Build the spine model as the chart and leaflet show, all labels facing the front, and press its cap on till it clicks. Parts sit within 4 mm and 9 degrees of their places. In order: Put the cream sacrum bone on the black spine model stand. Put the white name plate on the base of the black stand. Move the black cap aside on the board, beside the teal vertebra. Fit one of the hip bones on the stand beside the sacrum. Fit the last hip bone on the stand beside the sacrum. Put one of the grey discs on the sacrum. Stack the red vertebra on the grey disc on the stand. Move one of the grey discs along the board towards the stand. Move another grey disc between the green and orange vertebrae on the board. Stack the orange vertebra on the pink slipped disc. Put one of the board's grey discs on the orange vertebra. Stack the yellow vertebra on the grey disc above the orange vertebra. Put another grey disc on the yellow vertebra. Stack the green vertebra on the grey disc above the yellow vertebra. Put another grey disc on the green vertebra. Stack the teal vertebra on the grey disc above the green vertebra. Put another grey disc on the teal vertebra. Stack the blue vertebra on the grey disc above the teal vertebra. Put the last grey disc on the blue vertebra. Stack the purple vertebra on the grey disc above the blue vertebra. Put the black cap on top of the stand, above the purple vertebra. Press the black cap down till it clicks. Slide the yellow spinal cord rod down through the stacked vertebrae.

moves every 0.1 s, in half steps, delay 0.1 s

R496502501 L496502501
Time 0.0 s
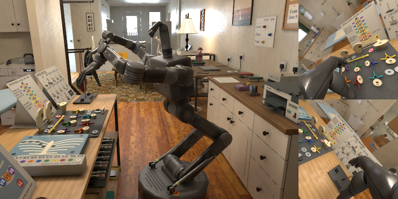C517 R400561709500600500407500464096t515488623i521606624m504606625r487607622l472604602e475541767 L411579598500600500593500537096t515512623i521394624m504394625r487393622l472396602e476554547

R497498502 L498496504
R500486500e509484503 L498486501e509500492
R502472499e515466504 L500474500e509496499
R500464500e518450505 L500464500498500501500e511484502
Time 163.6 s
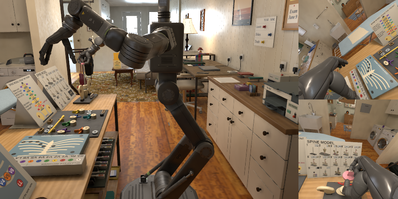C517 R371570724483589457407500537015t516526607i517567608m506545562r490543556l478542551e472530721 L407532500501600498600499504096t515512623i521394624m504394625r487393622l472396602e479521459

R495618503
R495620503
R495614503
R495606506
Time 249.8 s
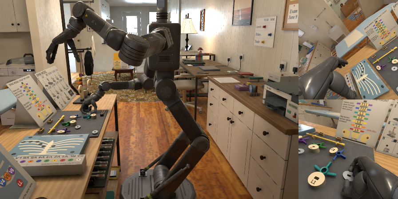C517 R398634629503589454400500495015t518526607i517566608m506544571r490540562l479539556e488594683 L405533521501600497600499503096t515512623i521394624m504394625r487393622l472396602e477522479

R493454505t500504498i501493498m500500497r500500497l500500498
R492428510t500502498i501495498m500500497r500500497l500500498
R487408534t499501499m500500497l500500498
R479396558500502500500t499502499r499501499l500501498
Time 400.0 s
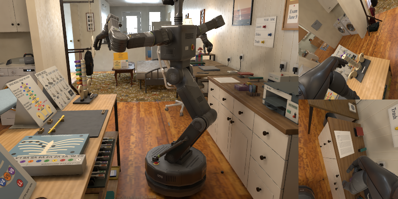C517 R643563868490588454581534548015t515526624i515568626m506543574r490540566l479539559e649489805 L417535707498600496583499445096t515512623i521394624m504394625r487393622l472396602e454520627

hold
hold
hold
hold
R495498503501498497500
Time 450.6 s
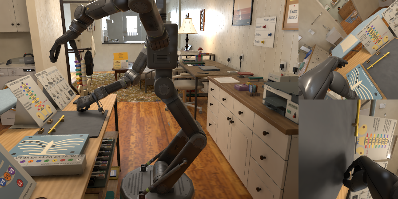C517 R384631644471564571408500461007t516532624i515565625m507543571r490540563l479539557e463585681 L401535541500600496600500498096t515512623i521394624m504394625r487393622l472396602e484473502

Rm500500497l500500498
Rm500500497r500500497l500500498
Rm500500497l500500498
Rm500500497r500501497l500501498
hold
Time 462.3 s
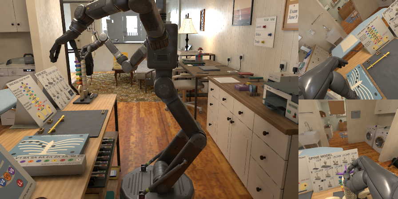C517 R372551726467577445412496548007t514532624i516564625m506544567r491540559l479539554e456570717 L401535541500600496600500498096t515512623i521394624m504394625r487393622l472396602e484473502

hold
Rm500500497l500501498
hold
Rm500501498r499501499
hold
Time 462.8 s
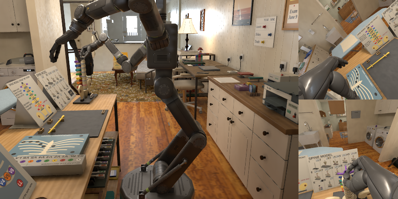C517 R372551726467577445412496548008t515532624i516564625m507545563r490541557l479541552e456570717 L401535541500600496600500498096t515512623i521394624m504394625r487393622l472396602e484473502

Rt505530487i505468486r499501499l500501499
R494506502t506531486i506467485r500502499
R494508502i506467484
R494510502t505532485
R496512501
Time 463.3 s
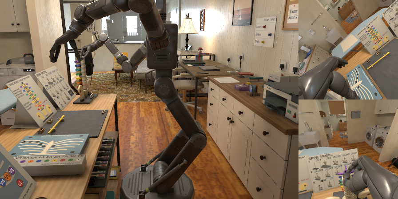C517 R372552726466577445412496548008t517532624i515564625m507545563r490543556l478542551e456571717 L401535541500600496600500498096t515512623i521394624m504394625r487393622l472396602e484473502

R496514501
R494516502
R494516502t501530486i507466484
R493516500
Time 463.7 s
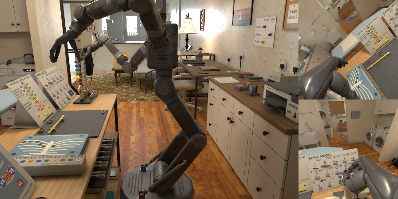C517 R372553726466577446412495548007t520533624i515564625m507545563r490543556l478542551e457571717 L401535541500600496600500498096t515512623i521394624m504394625r487393622l472396602e484473502

R493516500
Rt499530486
hold
hold
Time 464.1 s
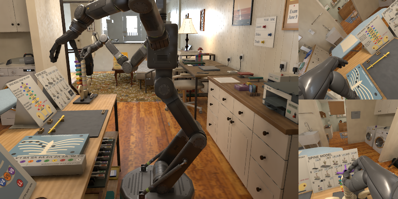C517 R372553726466577446412495548006t519533623i515564625m507545563r490543556l478542551e457571717 L401535541500600496600500498096t515512623i521394624m504394625r487393622l472396602e484473502

hold
Rt498530487
hold
hold
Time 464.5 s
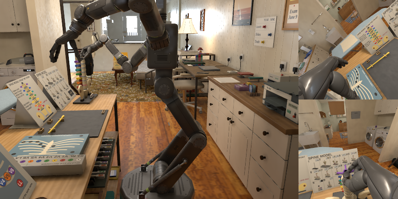C517 R372553726466577446412495548007t518533624i515564625m507545563r490543556l478542551e457571717 L401535541500600496600500498096t515512623i521394624m504394625r487393622l472396602e484473502

hold
R496508501
R496506501
R494502502
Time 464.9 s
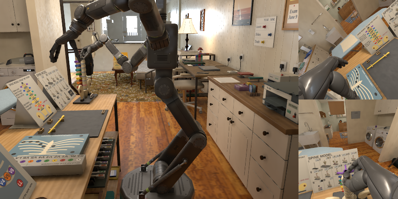C517 R372553726466577446412495548007t517533624i515564625m507545563r490543556l478542551e457571717 L401535541500600496600500498096t515512623i521394624m504394625r487393622l472396602e484473502

R494500502t499524490i505474489
R496500501499500498500t500508498i502491498
Rt501500500i500501500
Rt501499500i500501500
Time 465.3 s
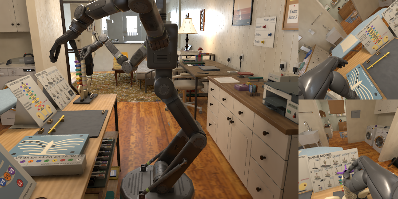C517 R372552726467577445413496548009t517531624i515565626m507545563r490543556l478542551e456571717 L401535541500600496600500498096t515512623i521394624m504394625r487393622l472396602e484473502

Rt500499500i500501500
Rt500498500i500501500
Rt499494500i500503500m500500502r500499501l500499501
Ri500504500m500499506r500499502
Rt498495500m500498507r500498506l500498505
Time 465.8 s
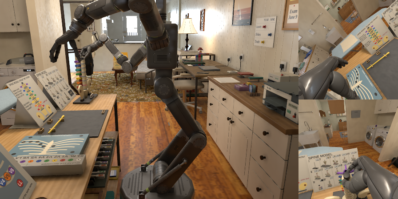C517 R372552726467577445412496548017t517525624i515570626m507544566r490542557l478541552e456571717 L401535541500600496600500498096t515512623i521394624m504394625r487393622l472396602e484473502

Ri500500499m500499507r500499504l501499504
Ri500499500m500500505l501498504
Rt499500500r500498503l501499504
Ri500499500m500500502r500498503l500500504
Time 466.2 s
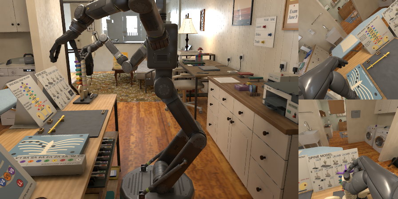C517 R372552726467577445412496548018t516524624i515570626m507543572r490541561l479539557e456571717 L401535541500600496600500498096t515512623i521394624m504394625r487393622l472396602e484473502

Rm500500502r500499503
Rr500500502
hold
Rr500501501
Rr500501501
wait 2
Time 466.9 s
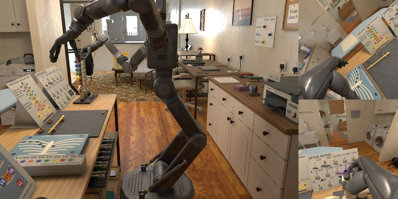C517 R372552726467577445412496548018t515524624i515569625m507543574r490540566l478539560e456571717 L401535541500600496600500498096t515512623i521394624m504394625r487393622l472396602e484473502

R494496502
R494488502500500500500
R494478502506502501500
R494474502514502500500
R494474499528504498500
